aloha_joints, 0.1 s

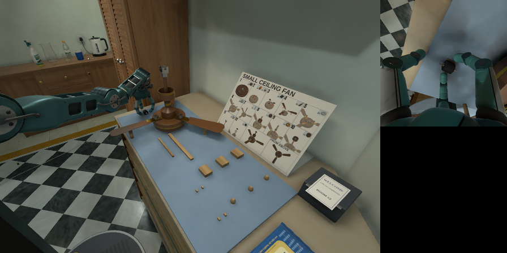R joints -38 64 34 32 -74 125, 541 431 27, 0 0 -100, 1 -100 0, 61, tips 0 -50 153, 28 16 152, -29 17 152. Torso joints 591. Base. Camera 278 -506 566, 43 69 -58, 84 -54 -2
[-0.662, 1.112, 0.600, 0.561, -1.292, 2.179, 0.41, 0.000, -0.050, 0.153, 0.028, 0.016, 0.152, -0.029, 0.017, 0.152, 0.591, 0.000, 0.000, 0.000]

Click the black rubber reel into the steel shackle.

[-0.662, 1.112, 0.601, 0.562, -1.292, 2.180, 0.35, 0.000, -0.050, 0.153, 0.022, 0.012, 0.154, -0.023, 0.013, 0.154, 0.591, 0.000, 0.000, 0.000]
